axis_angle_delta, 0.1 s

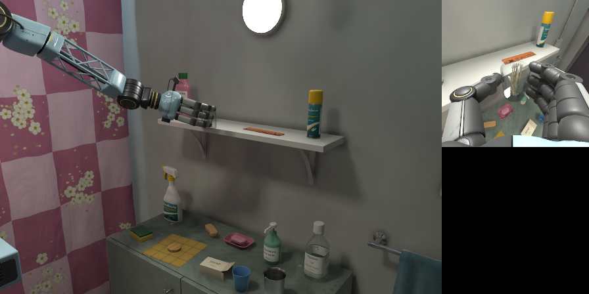R 879 -77 582, 74 -61 -29, -64 -77 0, 51, tips 0 -39 176, 30 34 178, 0 36 178, -30 34 178. Camera -119 -974 805, 75 62 -25, 64 -77 -1

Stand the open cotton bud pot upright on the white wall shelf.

position: 4.2 0.2 2.2; rotation: 0.00 0.02 1.00 1.8; gripper: 3.7; thumb: 0.0 0.8 -0.1; index: 0.0 -0.4 -0.1; middle: 0.0 -0.5 -0.1; ring: 0.0 -0.5 -0.1
